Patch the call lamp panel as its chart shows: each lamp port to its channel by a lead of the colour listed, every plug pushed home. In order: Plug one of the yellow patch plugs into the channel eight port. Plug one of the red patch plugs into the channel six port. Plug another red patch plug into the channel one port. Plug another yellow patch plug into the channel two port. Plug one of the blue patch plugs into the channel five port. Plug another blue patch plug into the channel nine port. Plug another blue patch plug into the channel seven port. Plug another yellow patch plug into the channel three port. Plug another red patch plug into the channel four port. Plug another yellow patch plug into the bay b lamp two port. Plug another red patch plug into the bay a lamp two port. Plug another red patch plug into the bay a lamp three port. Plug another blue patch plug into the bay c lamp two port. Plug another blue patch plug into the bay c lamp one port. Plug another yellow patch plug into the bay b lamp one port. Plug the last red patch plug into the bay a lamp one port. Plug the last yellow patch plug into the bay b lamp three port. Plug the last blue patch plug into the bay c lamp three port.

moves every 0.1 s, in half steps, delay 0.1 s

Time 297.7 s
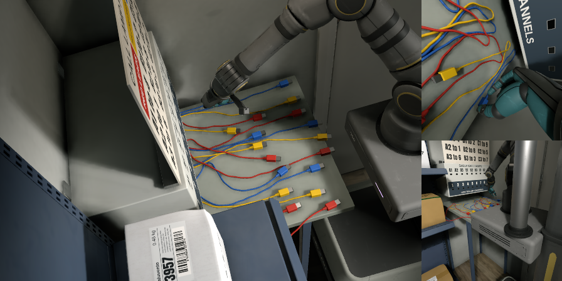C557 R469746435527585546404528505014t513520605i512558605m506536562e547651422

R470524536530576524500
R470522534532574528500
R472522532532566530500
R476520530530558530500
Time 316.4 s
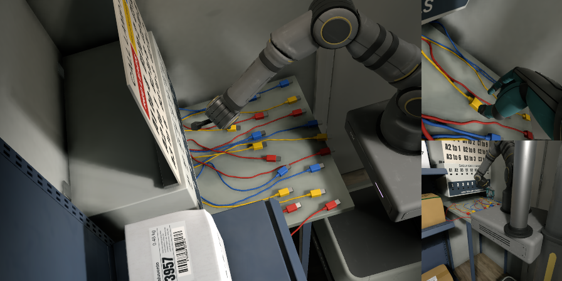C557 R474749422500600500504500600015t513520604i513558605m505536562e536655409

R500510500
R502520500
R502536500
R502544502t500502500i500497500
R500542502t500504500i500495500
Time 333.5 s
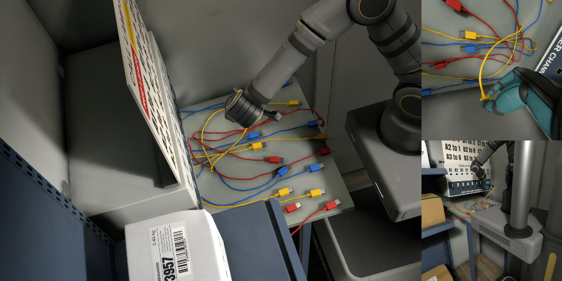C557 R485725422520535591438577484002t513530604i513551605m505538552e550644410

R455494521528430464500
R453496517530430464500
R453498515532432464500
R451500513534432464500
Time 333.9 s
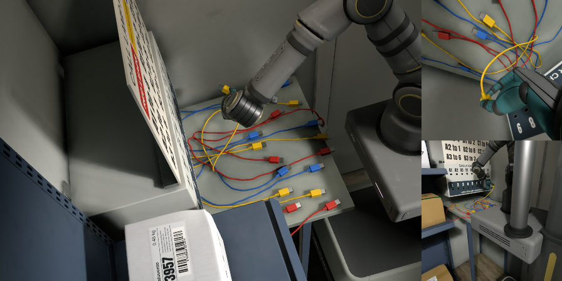C557 R478723426489521597462590477002t514530604i513551605m505538552e549645412

R449500513536436464500
R447502513536440468500t500513496i502487496e483518511
R445506510532450472500
R442510504527460478500
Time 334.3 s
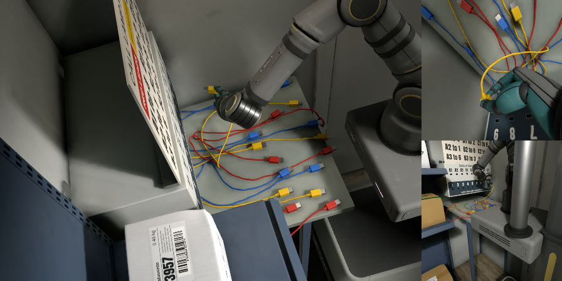C557 R469723427458508591488598485002t514530604i513551605m505538552e547647412

R440514498517474485500
R439516492
R449514491
R463512492
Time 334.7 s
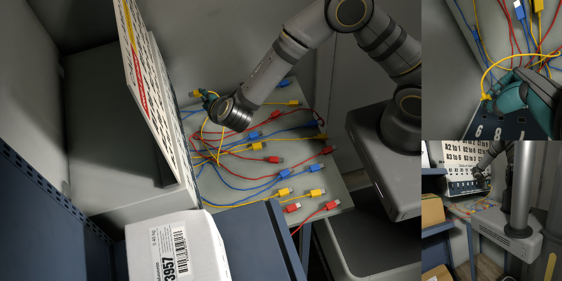C557 R459724427444503583500600496002t513530604i513551605m505538552e542652413

R478506495
R490504499500498500500
hold
hold
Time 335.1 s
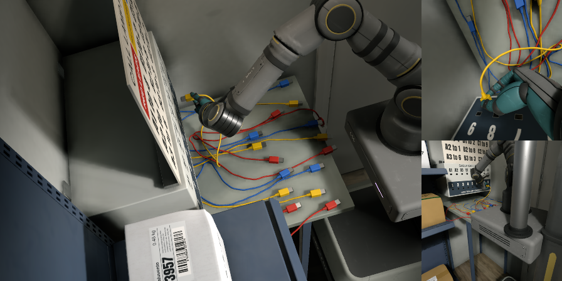C557 R454726426443503582500600496002t513530604i513551605m505538552e538655413

hold
R496498498502496496500
R494498496504494494500
R488500495504494494500
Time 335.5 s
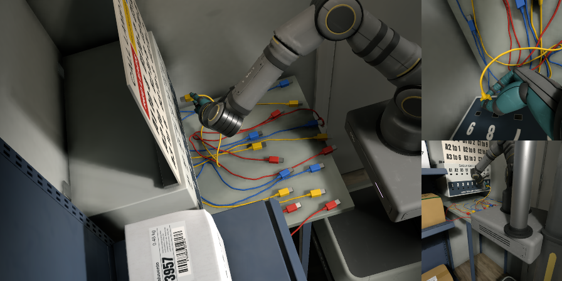C557 R454726426442503581501600497002t513530604i513551605m505538552e538655413

R486500495
R486500497
R486500497500500498500
R488498497
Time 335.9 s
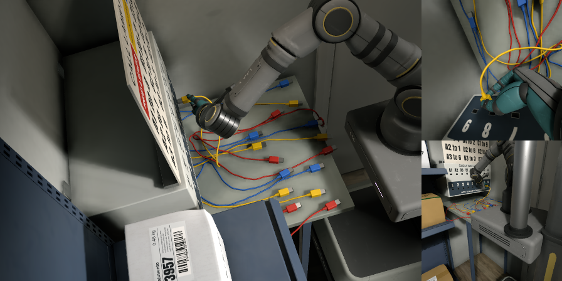C557 R452726426441504580504600498002t513530604i513551605m505538552e537656413

R488500497
R488500497
R488500497
hold
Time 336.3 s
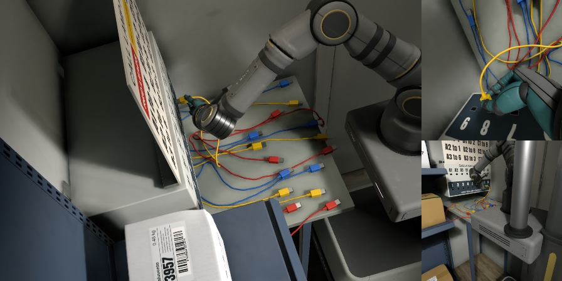C557 R450726425441504580504600498002t513530604i513551605m505538552e536657412

hold
R494498500
hold
hold
R494498500t500521490i504477489m500500501
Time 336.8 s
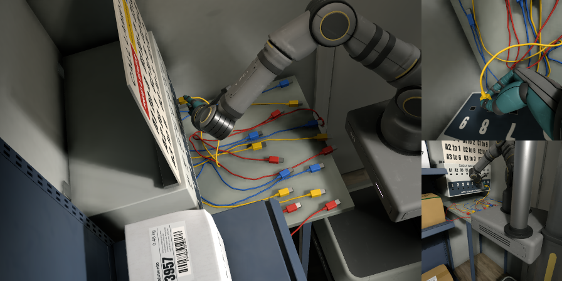C557 R450726425441504580504600498002t514530604i513551605m505538552e535658412

R492496501t502533482i507466480
R490494499t503535478i508464476
R488492499t503535479i507464476
R486490497
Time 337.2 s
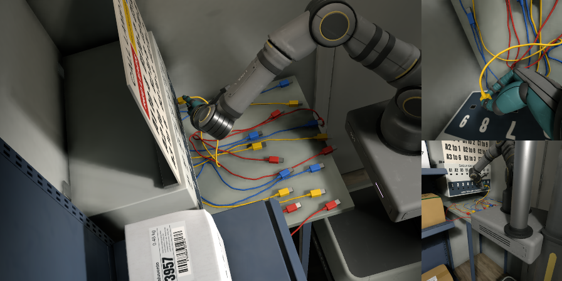C557 R449726425441504580504600498000t514531604i514551605m505538553e535658412

R482490497
R478490495
R476490496
R472492494t504535478i507464477m500500499
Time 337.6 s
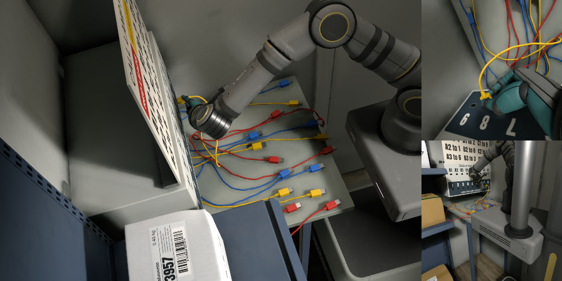C557 R448725425441505581505600498000t514532604i514551605m505538553e535658411

R470492494
R470496494
hold
R480498497
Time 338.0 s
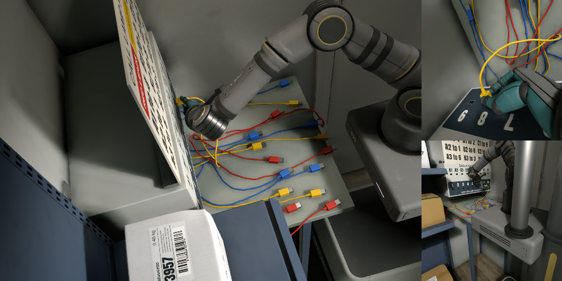C557 R446725424442505581505600498000t517535603i514554606m505538552e533660411

hold
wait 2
R486498497t500517492i503478491
R488498499t499500500i500499500
R494502500t499499500i498501500e503500508
